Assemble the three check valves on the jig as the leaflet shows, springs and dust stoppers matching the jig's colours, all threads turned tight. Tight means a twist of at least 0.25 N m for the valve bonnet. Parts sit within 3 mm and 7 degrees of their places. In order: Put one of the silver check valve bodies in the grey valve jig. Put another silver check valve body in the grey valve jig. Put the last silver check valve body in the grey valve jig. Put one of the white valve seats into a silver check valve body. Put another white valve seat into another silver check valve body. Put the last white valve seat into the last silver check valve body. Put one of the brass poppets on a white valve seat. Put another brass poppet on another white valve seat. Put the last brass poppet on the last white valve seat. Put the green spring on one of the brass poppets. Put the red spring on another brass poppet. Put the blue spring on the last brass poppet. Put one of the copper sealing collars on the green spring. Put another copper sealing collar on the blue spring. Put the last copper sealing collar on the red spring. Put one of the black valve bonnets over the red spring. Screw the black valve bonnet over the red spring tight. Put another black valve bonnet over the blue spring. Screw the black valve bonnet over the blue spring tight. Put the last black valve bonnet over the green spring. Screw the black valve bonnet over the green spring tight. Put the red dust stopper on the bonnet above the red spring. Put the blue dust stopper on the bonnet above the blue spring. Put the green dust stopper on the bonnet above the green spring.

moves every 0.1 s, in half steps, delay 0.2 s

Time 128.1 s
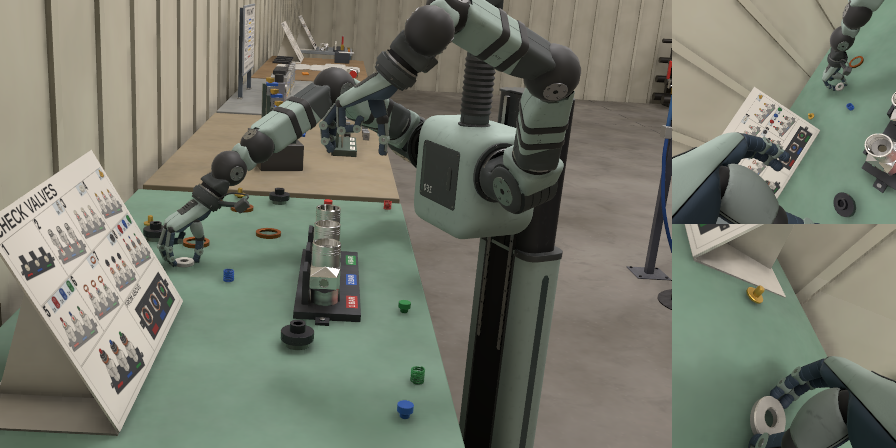C517 R432631620499600499412499453035t512510605i520558606m505559606r492534555e502550675 L512554547500600500599500483066t513500605i520421606m505422606r492466555e590526576

hold
hold
R501494503r500501498
R501482503
R509456504
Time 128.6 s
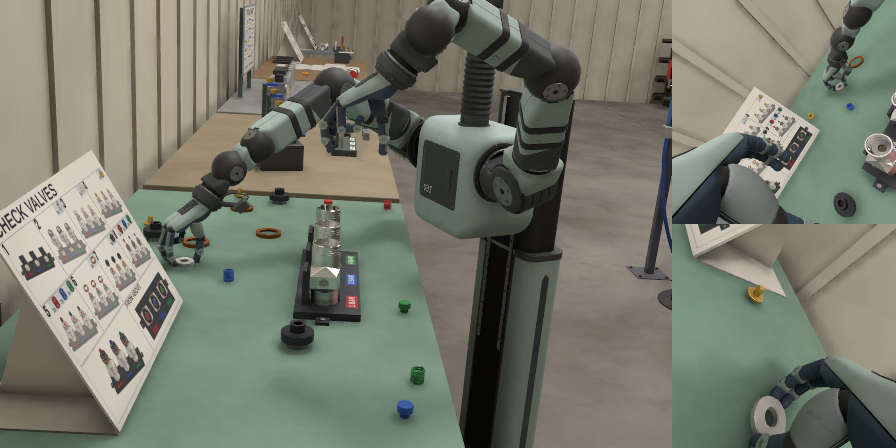C517 R432631620499600500412499453034t512511604i520557605m505559605r492534553e502550675 L512554547500600500599500483066t513500605i520421606m505422606r492466555e590526576

R524434506
R552424512e533438524
R577424514e545426531
R589430515e558426528
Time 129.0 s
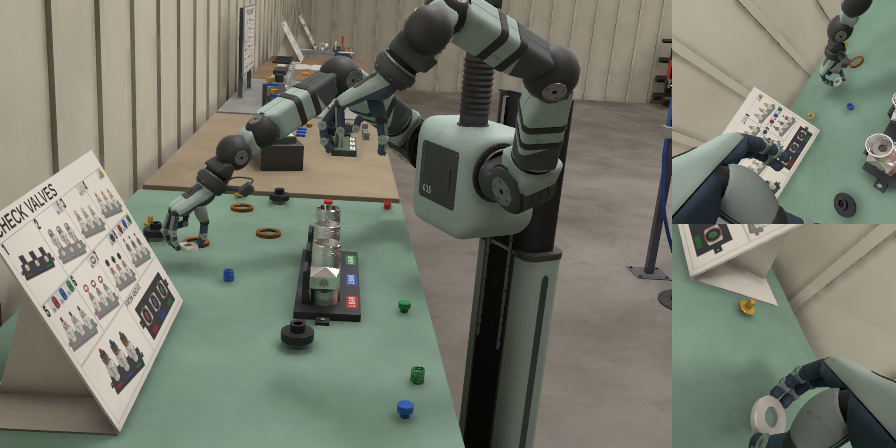C517 R435621620499600499412499453034t513511604i520557605m505559605r492535551e506544676 L512554547500600500599500483066t513500605i520421606m505422606r492466555e590526576

R596438516501500498500e558434532
R600444516e555444540
R601448519e548450545
R603450519e543456547
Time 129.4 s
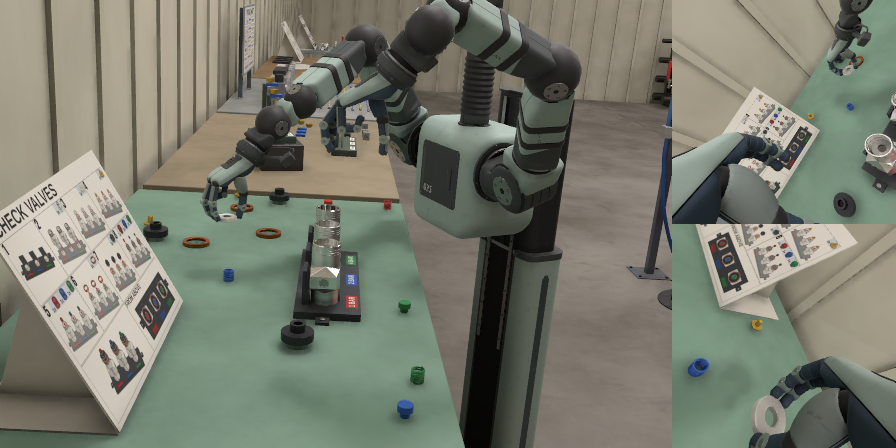C517 R455606623499600499412498452034t513511604i520557605m505559605r492535551e518527684 L512554547500600500599500483066t513500605i520421606m505422606r492466555e590526576

R604452518e541464546
R605454516501500498500e534472548
R605458516e516478549
R604464518e503486543
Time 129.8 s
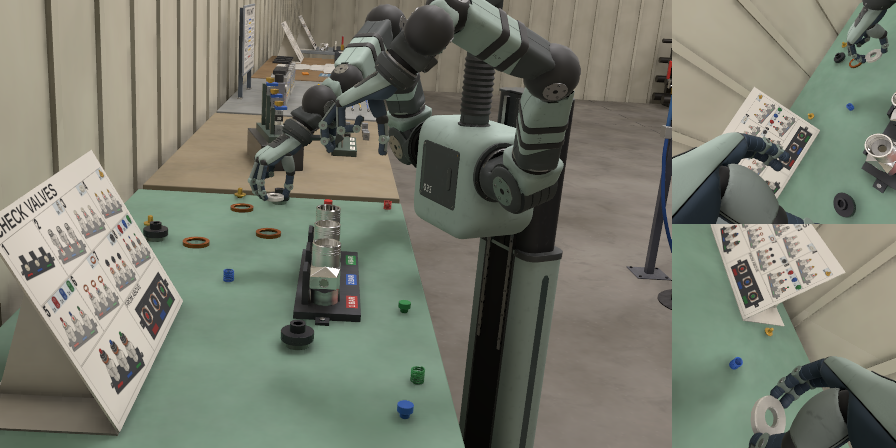C517 R478596626499600500412499452034t513511604i520557605m505559605r492535551e529517695 L512554547500600500599500483066t513500605i520421606m505422606r492466555e590526576

R597474517502500496500e497492531
R570494514e490500513
R541510507e481506498
R518512504e485506495
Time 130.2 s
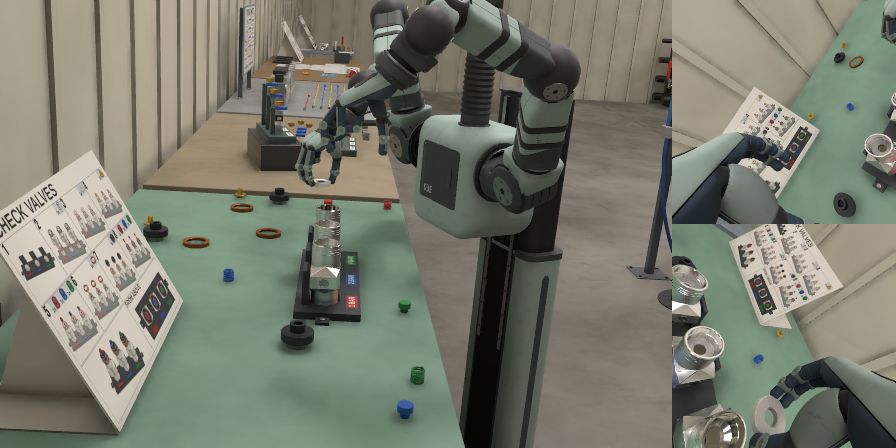C517 R499589629500600500412500452034t513511604i520557605m505559605r492535551e531513704 L512554547500600500599500483066t513500605i520421606m505422606r492466555e589526576

hold
hold
hold
R499514502497500501500e483508490
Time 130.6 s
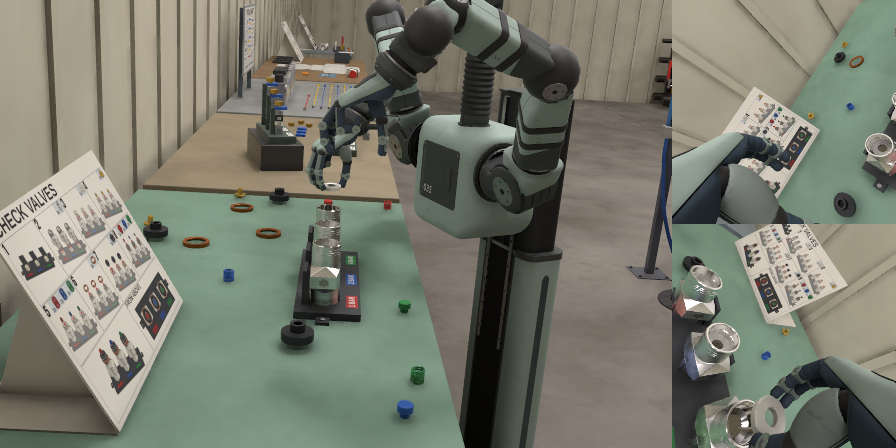C517 R503591630500600500412500452034t513511604i520557605m505559605r492535551e529514704 L512554546500600500599500483066t513500605i520421606m505422606r492466555e589526576

R498530499497500503500e468516484
R498534499e473516482
R497530501499500502500e486512483
R500524504
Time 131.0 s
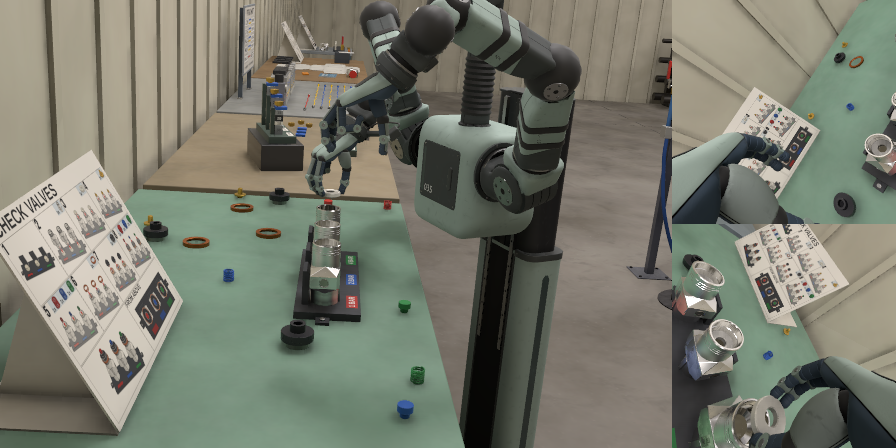C517 R502595629499600499412499452034t513511604i520557605m505559605r492535551e525515703 L512554547500600500599500483066t513500605i520421606m505422606r492466555e590526576

R503518503
R501510503
hold
hold
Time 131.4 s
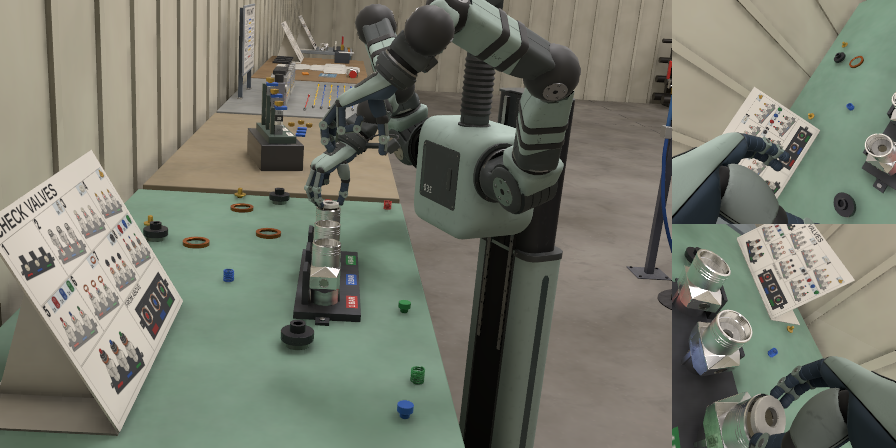C517 R502600629499600499412498452034t513511604i520557605m505559605r492535551e523517700 L512554547500600500599500483066t513500605i520421606m505422606r492466555e590526576

hold
Rt500505500i499498500
Rt500502500i500499500m500499500
Rt500499500i500500499m500501500
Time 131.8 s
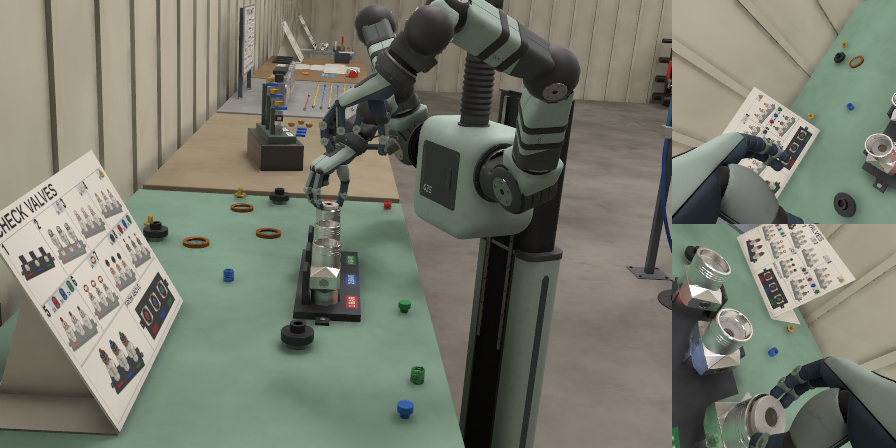C517 R502600629499600499412498452034t513511604i520557605m505559605r492535551e523517700 L512554547500600500599500483066t513500605i520421606m505422606r492466555e589526576

Ri500501500
Rt500499500m500501500
Rt500499500i500502500m500501500
Rt500497500i500503500m500503500
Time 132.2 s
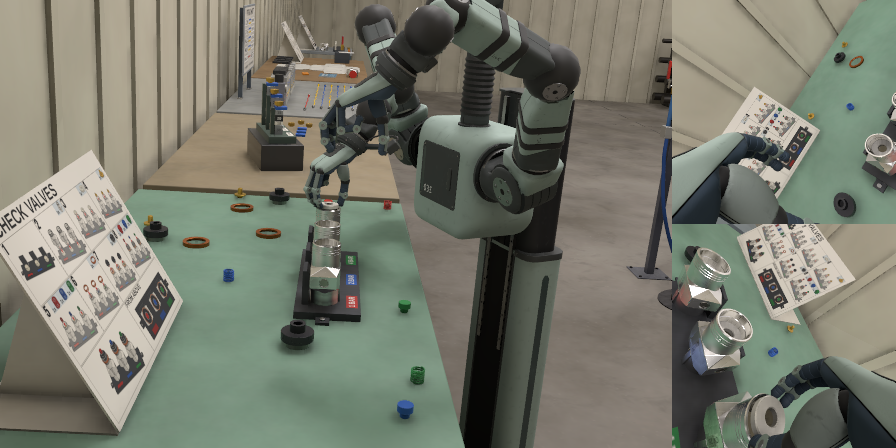C517 R502600629499600499412498452037t512510604i520559605m505560605r492535551e523517700 L512554547500600500599500483066t513500605i520421606m505422606r492466555e589526576

Rt500494500i500508500m500509500r500500501
Rt500497500i500510500m500509500r500499503
Rt500499500i500507500
R501498503t500502500r500500503
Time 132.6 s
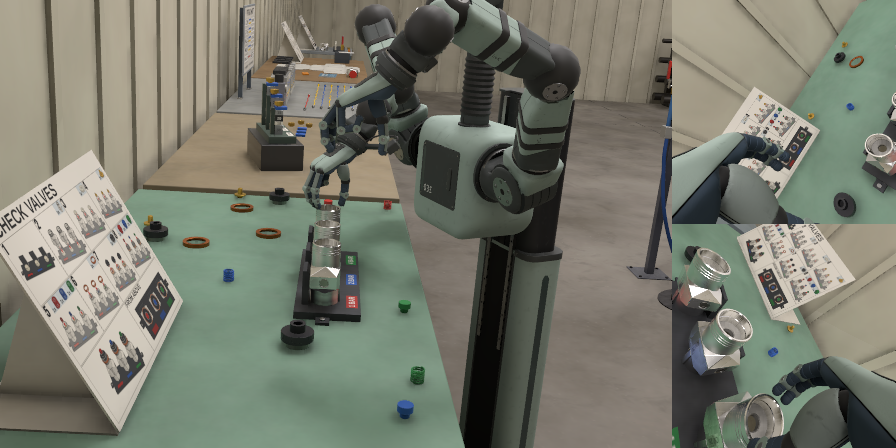C517 R502600629499600499412498452046t512506604i520564606m505566605r492534551e523517700 L512554547500600500599500483066t513500605i520421606m505422606r492466555e589526576

R501484503t500503500r500500502
R501468503
R503460503
R503462503e499496513
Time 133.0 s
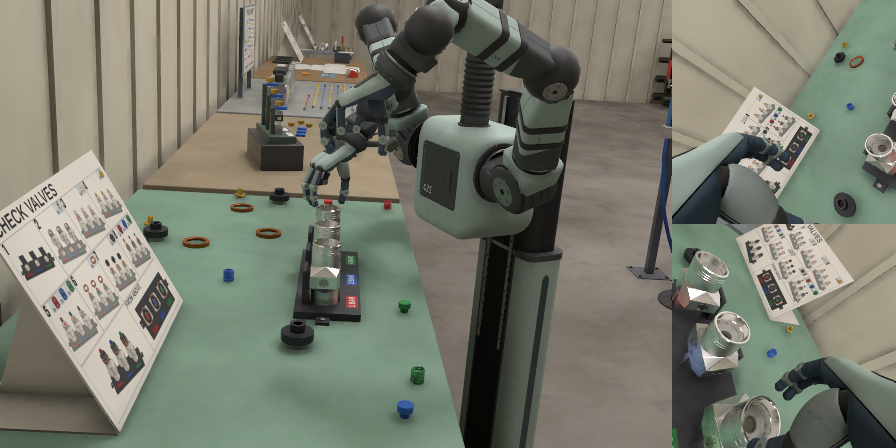C517 R502598629499600499412498452049t512508604i520569605m505570605r492534555e524517701 L512554547500600500599500483066t513500605i520421606m505422606r492466555e589526576

R501476503e491500505
hold
hold
hold
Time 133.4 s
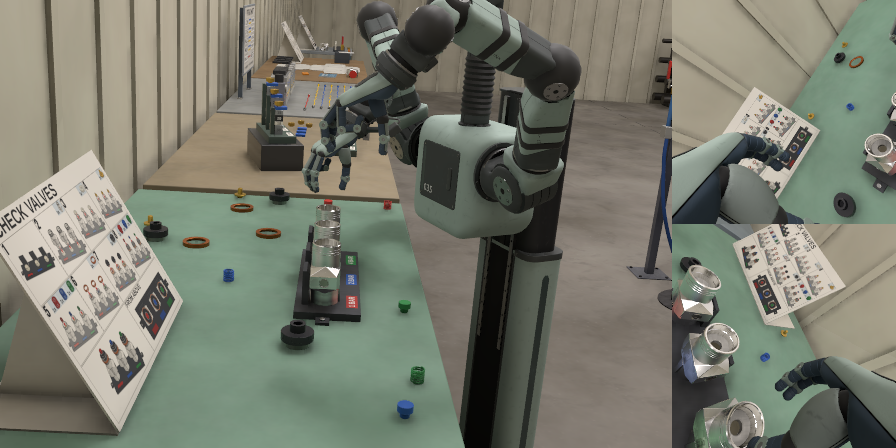C517 R502592629499600499412498452048t512508604i520569605m505570605r492534555e524516703 L512554547500600500599500483066t513500605i520421606m505422606r492466555e590526576

hold
Rt500498500i499503500m500496499
Rt500493501i497510501m499484491
Rt500486500i495516500m499473477
Rt500484499i494516498m500473466
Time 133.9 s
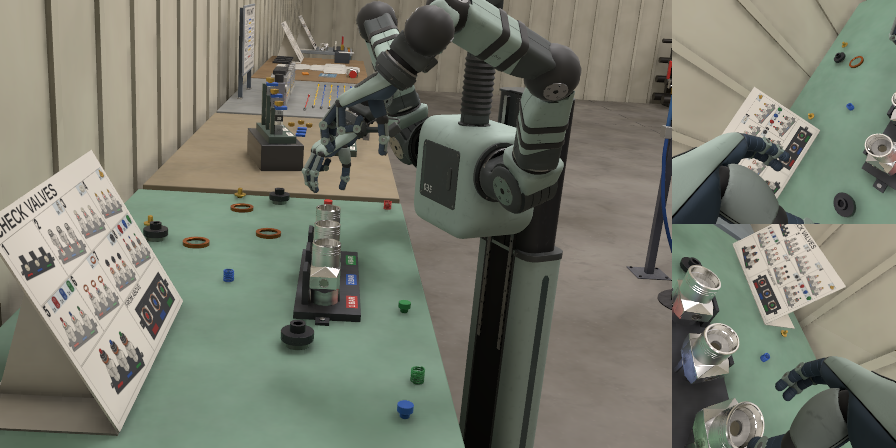C517 R502592629499600499412498452049t512508604i520571606m505567605r492534555e524516703 L512554547500600500599500483066t513500605i520421606m505422606r492466555e590526576

Rt500488498m500484468
Rm501494483
Rm501498494
Rm500499496
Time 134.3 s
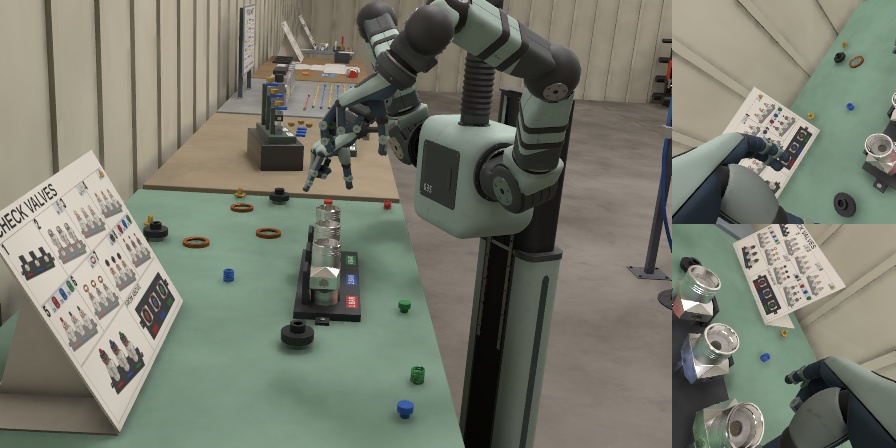C517 R502592629499600499412498452059t512491604i514588604m505537568r492534555e524516703 L512554547500600500599500483066t513500605i520421606m505422606r492466555e590526576

R499500506t500506501i499498500m500500497
R494502519500496500500t500509501i499495501
R485504539500490500500t500512501i499492501
R470510568500482500500t500511500i500491501
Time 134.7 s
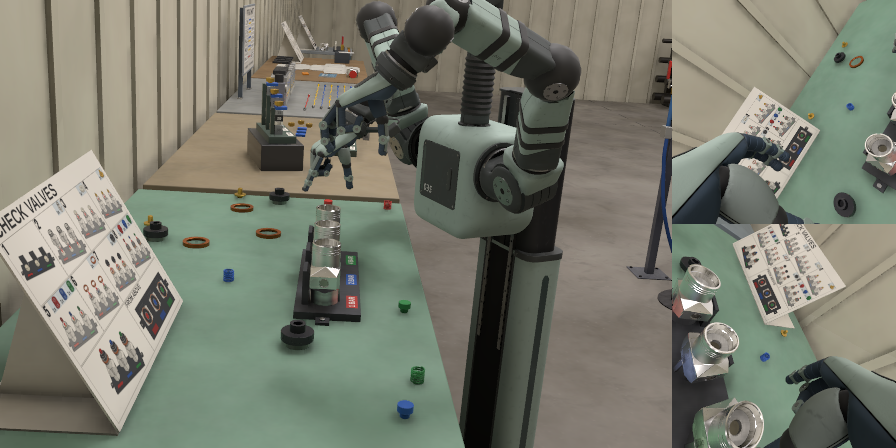C517 R502592630499600499412498452056t512493604i513587604m505537563r492534555e524516704 L512554547500600500599500483066t513500605i520421606m505422606r492466555e590526576

R455514592500476500500t500511500i500490500
R452516603501472498500t500511500i500490500
R451518605501470498500t500511500i500489500e448552637
R451518605500470500500t500512500i500489500e456570640
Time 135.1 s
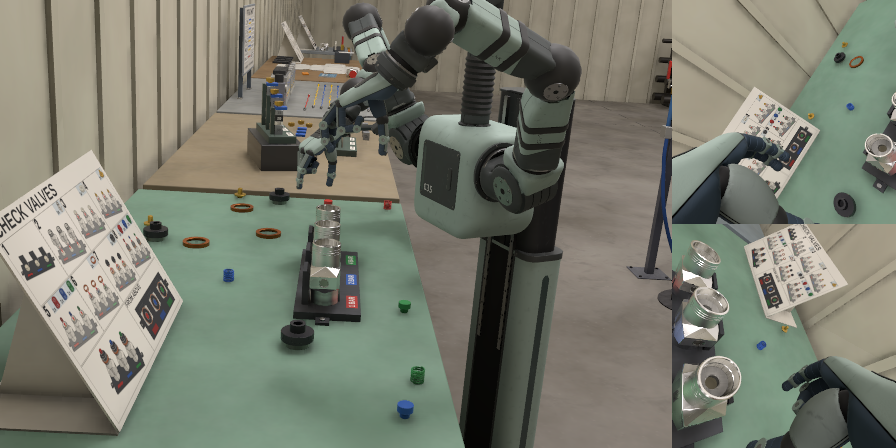C517 R494595645499600499420498439037t512507604i512576605m505537563r492534555e516517720 L512554547500600500599500483066t513500605i520421606m505422606r492466555e590526576

R451518605502470501500t500509500i500489500e461594638
R451516605502470501500t500504500i500492500e475606631
R450516607503472499500i501495500m500500499r500500499e491614619
R450516607503472499500t500499500i500499500r500500501e503614597
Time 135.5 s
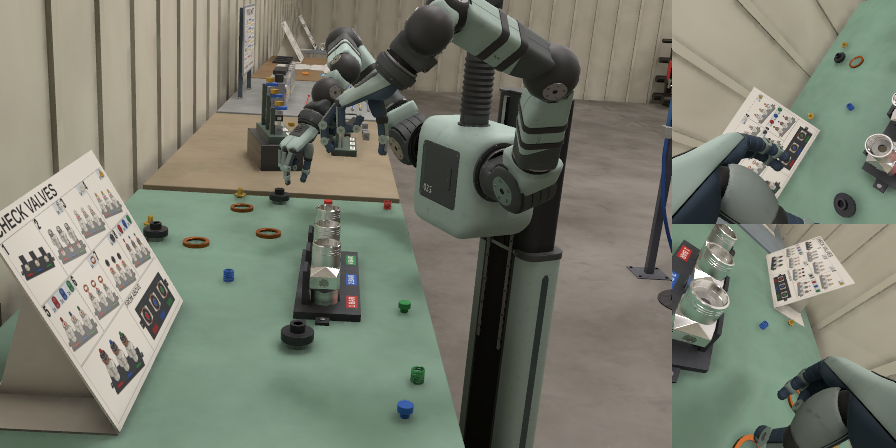C517 R483599668499600498437498423018t512519605i512562605m505537563r492534555e507533751 L512554547500600500599500483066t513500605i520421606m505422606r492466555e590526576

R451518605502470501500t500502500i500497500r500500501
R452518603502470501500r500500501
R452518603503470499500t501504499i501495499m500500498r500500498e513576539
R452518603502470501500t500502500i500498500m500500501r500500499e511558525
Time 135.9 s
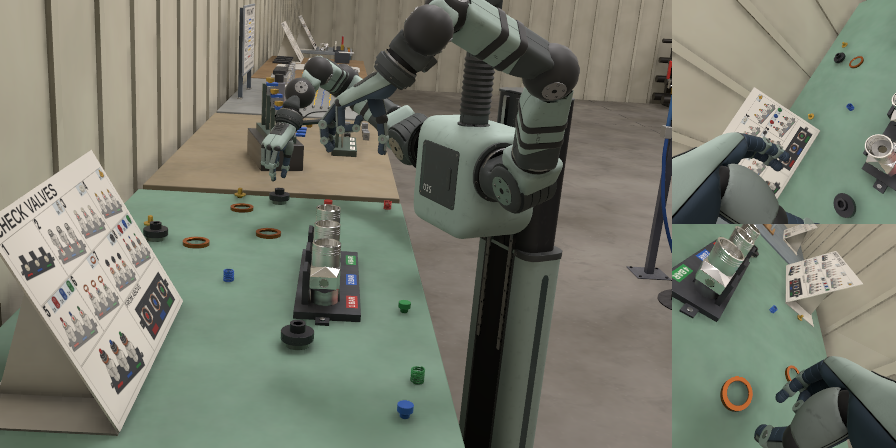C517 R472603691500600499455499411015t512520605i513559605m505537562r492534556e508557774 L512554547500600500599500483066t513500605i520421606m505422606r492466555e590526576

R452520603502470501500t500504499i500497499m500500501
R452518603502470501500t500499500i499501500r500500501
R452518603502470501500t500499500
R453520602502470501500i500501501
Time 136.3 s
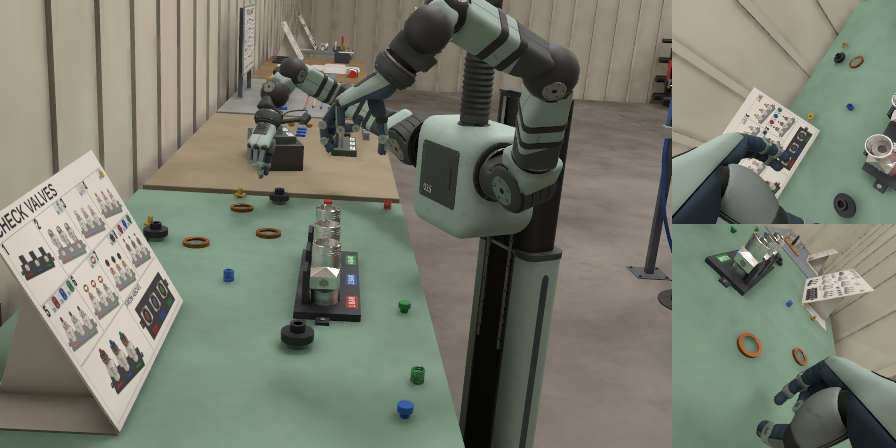C517 R461607714500600499476499403010t513523604i513555605m505536562r492534555e511571781 L512554547500600500599500483066t513500605i520421606m505422606r492466555e590526576

R452522599502468501500e473446466
R453528597502470501500e460420443
R454528589504474502500e452424426
R467524564505480504500e457454435
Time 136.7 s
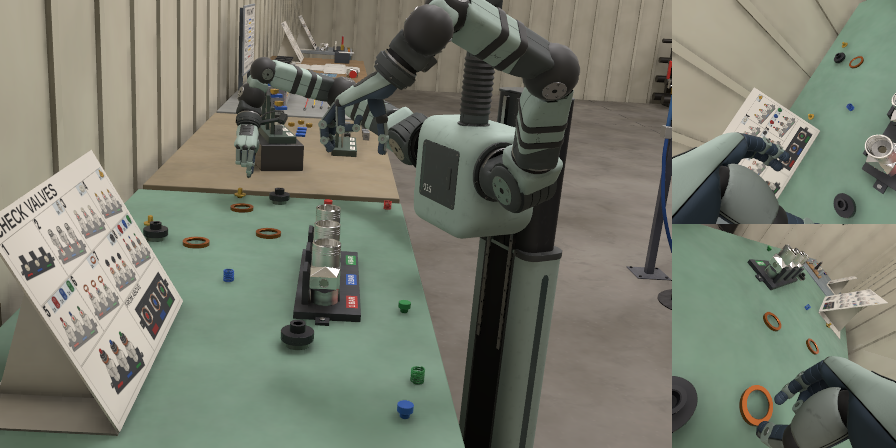C517 R450613737501600498499498400012t513522604i513557606m505537562r492534556e508566777 L512554547500600500599500483066t513500605i520421606m505422606r492466555e590526576

R483522538503486503500e472482459
R495514517501492503500
hold
hold
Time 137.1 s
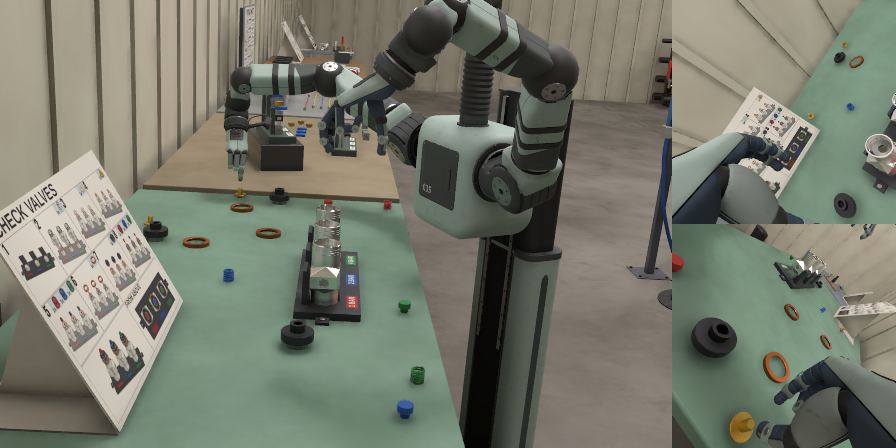C517 R444619749500600500512499401012t513522604i513557606m505537562r492534556e500555765 L512554547500600500599500483066t513500605i520421606m505422606r492466555e590526576

R503498499
R503502499
R503518499501500498500
R502534501e500514509
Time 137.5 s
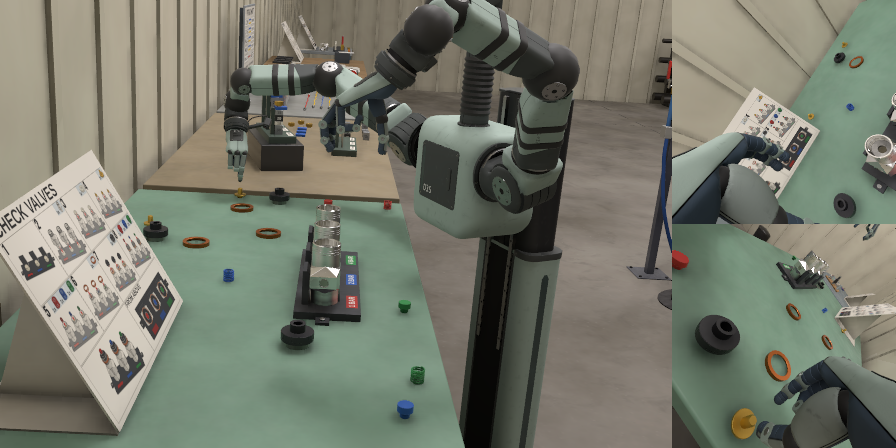C517 R444619750499600500513500401012t513522604i513557606m505537562r492534556e500555765 L512554547500600500599500483066t513500605i520421606m505422606r492466555e590526576

R502540501e505512513
R504534502502502501500
R504520500
hold
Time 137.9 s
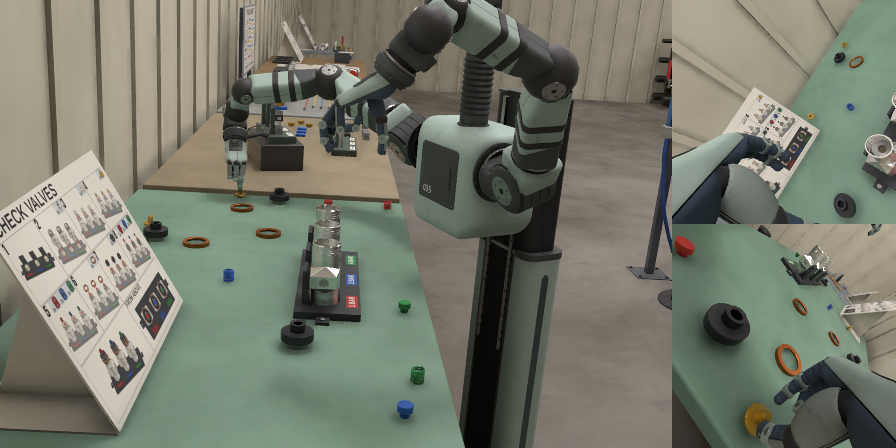C517 R444626750501600500512500401012t513522604i513557606m505537562r492534556e500557766 L512554547500600500599500483066t513500605i520421606m505422606r492466555e589526576

hold
Rt500501501i500498500
R502498501t500504501i500494500
Rt500505500
Rt500506500i500494500
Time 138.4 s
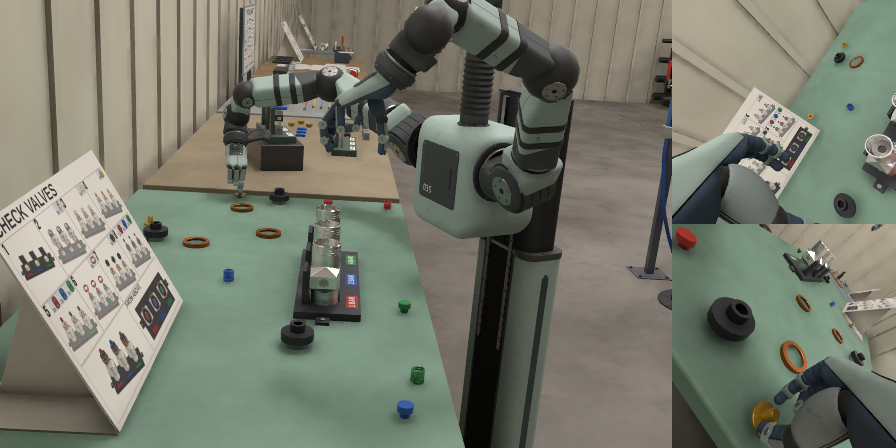C517 R444628750500600501512501401012t513522604i513556606m505537562r492534556e501559768 L512554547500600500599500483066t513500605i520421606m505422606r492466555e590526576

Rt500506500i501494500
Rt500505500i501494500
Rt500502499i500497499
Rt501507497i501493497m500500499r500500498
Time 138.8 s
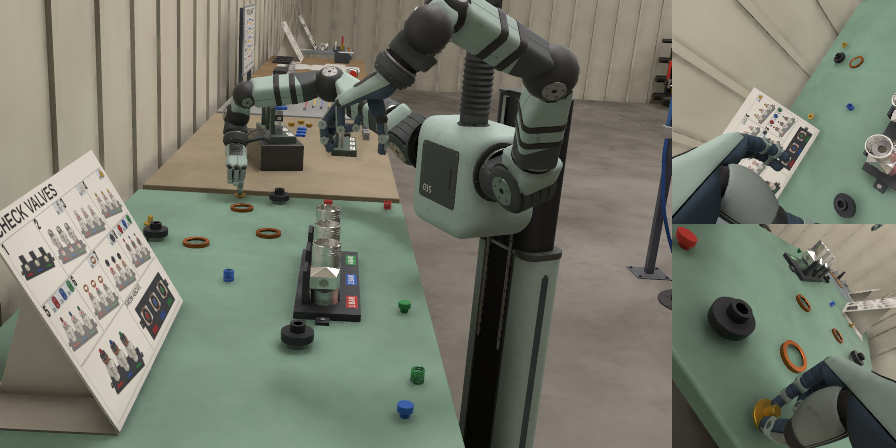C517 R444628750500600501512501401003t513527605i513550606m505537562r492534556e501559768 L512554547500600500599500483066t513500605i520421606m505422606r492466555e590526576

Rm500500497
Rt501509498i501493498r500500497
Rt500508498m500500497
hold
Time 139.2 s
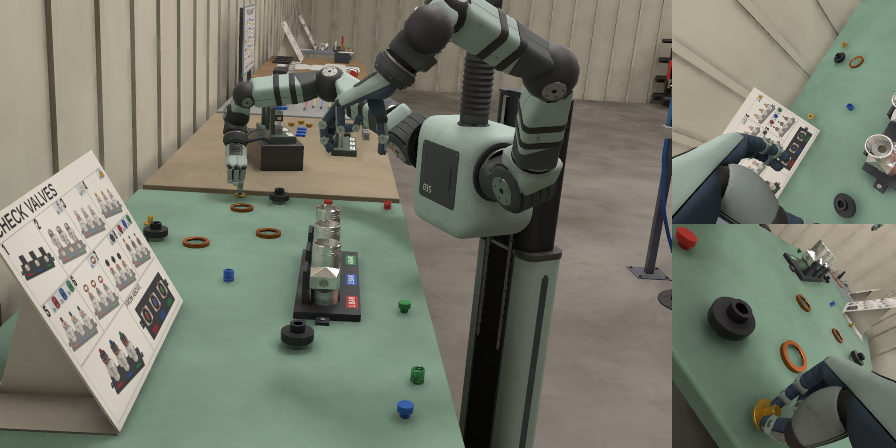C517 R444628750500600501512501401002t513528604i513548605m505537560r492534554e500559768 L512554547500600500599500483066t513500605i520421606m505422606r492466555e590526576

Ri501492498m500500497r500500498
hold
hold
R503498497t501507498m500500499r500501499
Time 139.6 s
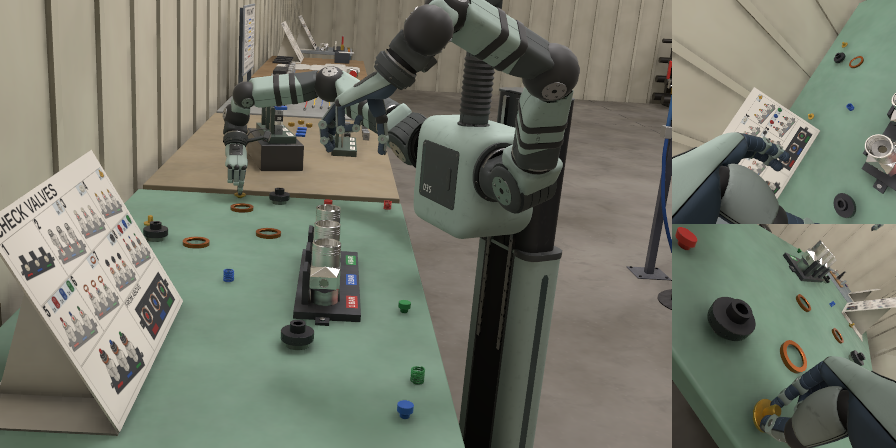C517 R444628750500600501512501401002t512529605i513549606m505537557r492534551e501559768 L512554547500600500599500483066t513500605i520421606m505422606r492466555e590526576

hold
R503498497
hold
hold
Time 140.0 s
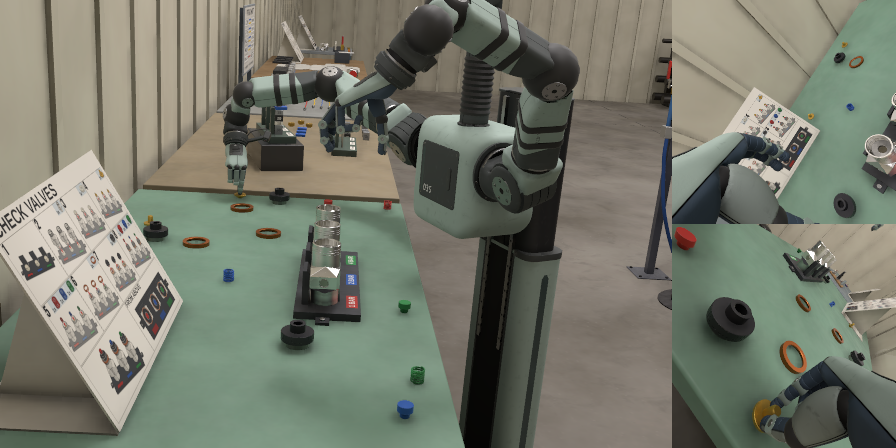C517 R444628749500600501512501401002t512528605i513548606m505537556r492535550e501559768 L512554547500600500599500483066t513500605i520421606m505422606r492466555e590526576

hold
R503478499
R508456492
R521440461
R538434429
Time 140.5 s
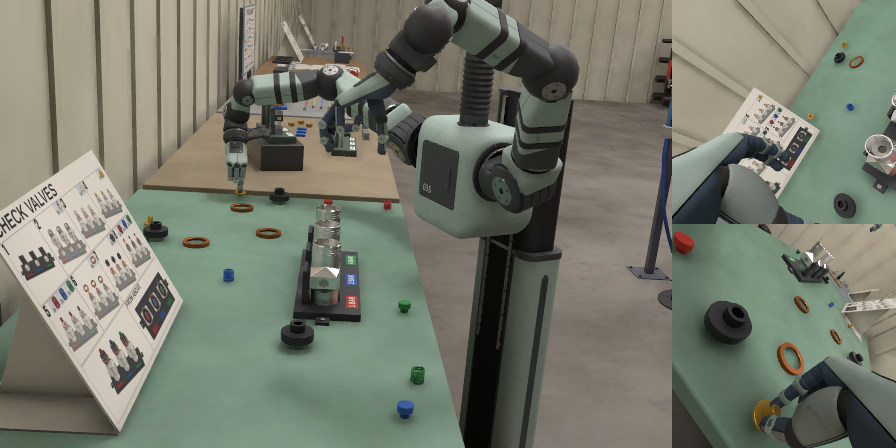C517 R444625749500600501512501401002t512528605i513548606m505537556r492535550e501558767 L512554547500600500599500483066t513500605i520421606m505422606r492466555e590526576

R548438407
R553448399
R555458395
R553462395
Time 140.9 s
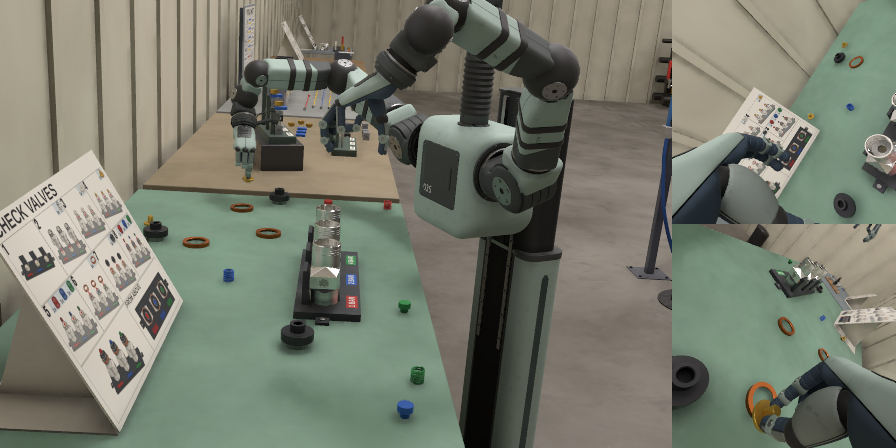C517 R452612733500600501512501401002t512528605i513548606m505537556r492535550e507554772 L512554547500600500599500483066t513500605i520421606m505422606r492466555e590526576

R554464393e492512499
R555466391e482512492
R554470393e479496482
R554470393e480478471
